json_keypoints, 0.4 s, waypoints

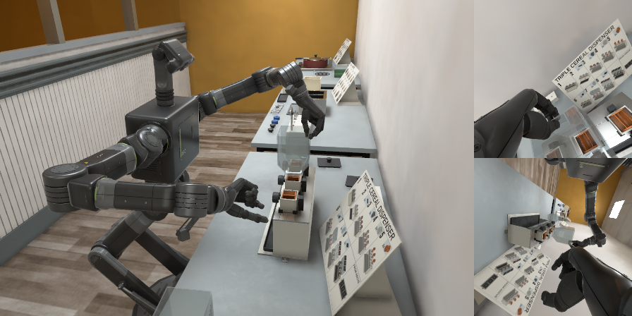R 438 -400 341, 82 28 -51, -32 95 2, 29, tips 15 17 124, 15 78 126, 6 44 74, -10 40 65, -22 39 59. L 525 69 383, -14 0 -99, -99 0 14, 0, tips 15 -42 124, 23 -53 125, 6 -53 125, -10 -43 56, -22 -42 51. Base. Camera 592 -1166 831, -24 88 -40, 97 25 -4
{"right": {"points": [340.7, -433.8, 402.1, 446.3, -423.3, 341.0, 430.7, -376.7, 341.7], "thumb": [14.6, 16.5, 124.2], "index": [15.0, 77.7, 125.6], "middle": [6.5, 43.6, 74.4], "ring": [-9.6, 40.4, 65.5], "little": [-21.6, 39.1, 59.3]}, "left": {"points": [541.7, 69.7, 501.9, 514.9, 69.4, 384.5, 534.7, 69.4, 381.7], "thumb": [14.9, -41.8, 124.0], "index": [23.0, -53.4, 124.8], "middle": [6.2, -53.3, 124.6], "ring": [-9.9, -42.9, 56.2], "little": [-21.8, -41.8, 50.8]}, "base": [0.0, 0.0, 0.000]}

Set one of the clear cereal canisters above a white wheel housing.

{"right": {"points": [340.6, -433.9, 402.0, 446.2, -423.4, 340.9, 430.7, -377.0, 341.7], "thumb": [14.7, 16.3, 124.3], "index": [15.0, 77.9, 125.6], "middle": [6.4, 43.5, 73.6], "ring": [-9.6, 40.4, 65.6], "little": [-21.2, 39.2, 58.9]}, "left": {"points": [545.9, 70.3, 486.8, 516.1, 69.8, 370.1, 535.8, 69.8, 366.8], "thumb": [22.1, -88.6, 91.5], "index": [18.4, -31.8, 113.3], "middle": [4.2, -31.8, 109.9], "ring": [-10.1, -42.7, 56.1], "little": [-21.4, -41.8, 50.7]}, "base": [-0.2, 0.0, 0.000]}
